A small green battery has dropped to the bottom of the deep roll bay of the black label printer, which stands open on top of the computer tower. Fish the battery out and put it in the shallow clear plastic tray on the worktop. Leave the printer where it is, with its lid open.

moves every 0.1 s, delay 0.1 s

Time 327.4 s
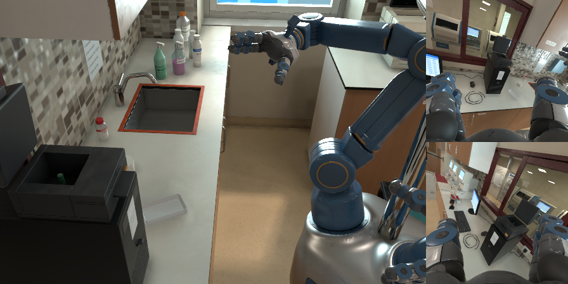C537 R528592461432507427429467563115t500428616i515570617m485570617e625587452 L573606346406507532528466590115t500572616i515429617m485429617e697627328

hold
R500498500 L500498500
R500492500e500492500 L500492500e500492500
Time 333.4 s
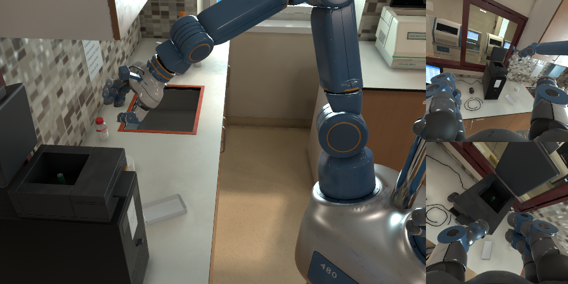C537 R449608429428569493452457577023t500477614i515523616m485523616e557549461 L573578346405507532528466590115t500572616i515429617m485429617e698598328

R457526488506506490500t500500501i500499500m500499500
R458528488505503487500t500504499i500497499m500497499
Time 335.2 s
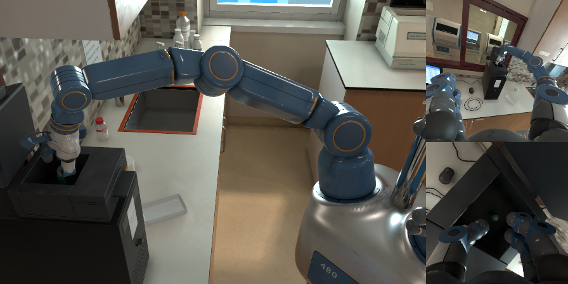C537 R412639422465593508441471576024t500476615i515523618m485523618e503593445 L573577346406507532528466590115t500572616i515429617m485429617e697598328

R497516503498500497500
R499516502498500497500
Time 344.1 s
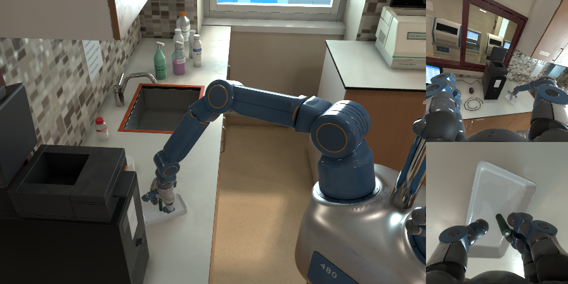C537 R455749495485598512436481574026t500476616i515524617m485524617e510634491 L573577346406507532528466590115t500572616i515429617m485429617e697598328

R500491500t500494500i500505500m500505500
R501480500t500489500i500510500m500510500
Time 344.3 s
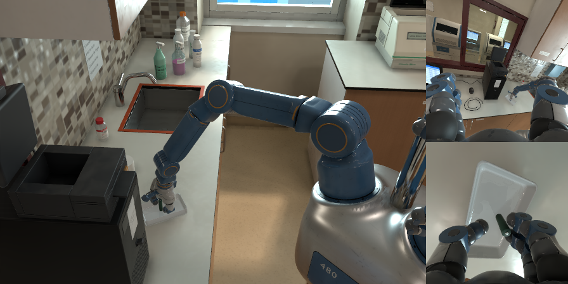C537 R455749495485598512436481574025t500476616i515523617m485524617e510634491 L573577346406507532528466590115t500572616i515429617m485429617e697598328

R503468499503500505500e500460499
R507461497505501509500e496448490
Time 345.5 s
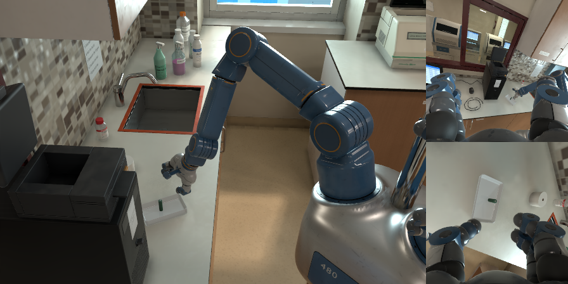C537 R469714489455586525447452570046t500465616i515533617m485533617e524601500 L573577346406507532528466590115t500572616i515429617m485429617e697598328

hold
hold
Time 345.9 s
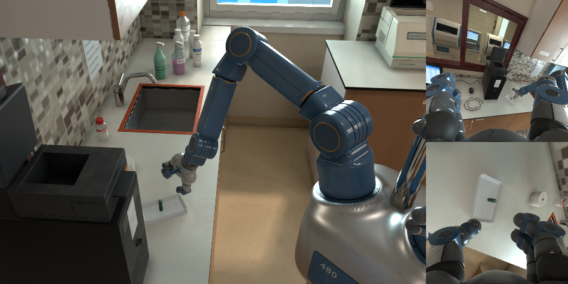C537 R469714489455586525447452570046t500465616i515533617m485533617e524601501 L573577346406507532528466590115t500572616i515429617m485429617e697598328

hold
hold
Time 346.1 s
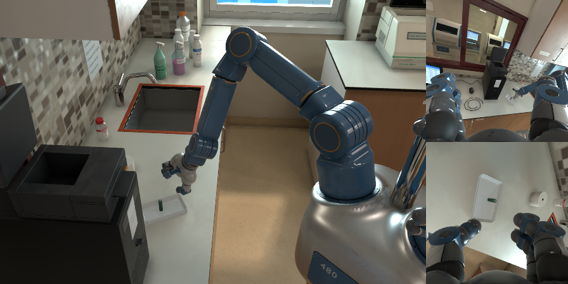C537 R469714489455586525447452570046t500465616i515533617m485533617e524601501 L573577346406507532528466590115t500572616i515429617m485429617e697598328

hold
hold
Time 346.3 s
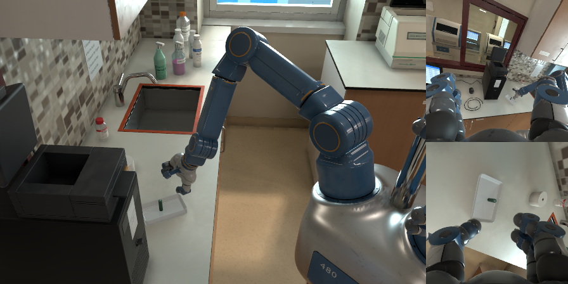C537 R469714489455586525447452570046t500465616i515533617m485533617e524601501 L573577347406507532528466590115t500572616i515429617m485429617e697598328

hold
hold
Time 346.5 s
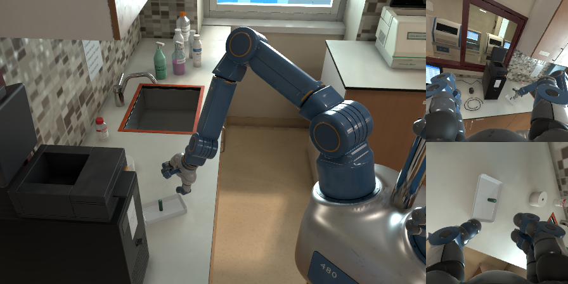C537 R469714489455586525447452570046t500465616i515533617m485533617e524601501 L573577346406507532528466590115t500572616i515429617m485429617e697598328

hold
R500500500
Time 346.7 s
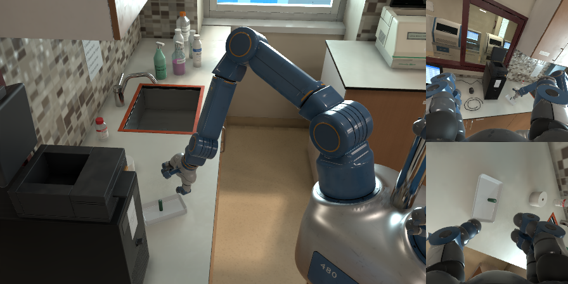C537 R469714489455586525447452570046t500465616i515533617m485533617e524601501 L573577346406507532528466590115t500572616i515429617m485429617e697598328

hold
hold
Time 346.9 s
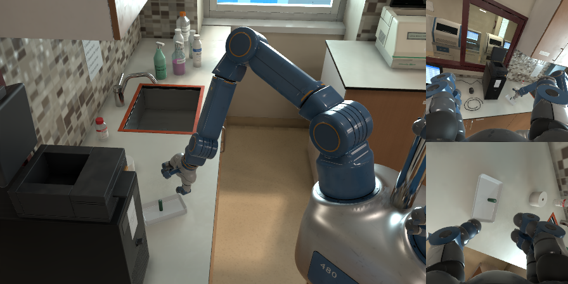C537 R469714489455586525447452570046t500465616i515533617m485533617e524601501 L573577346406507532528466590115t500572616i515429617m485429617e697598328

done
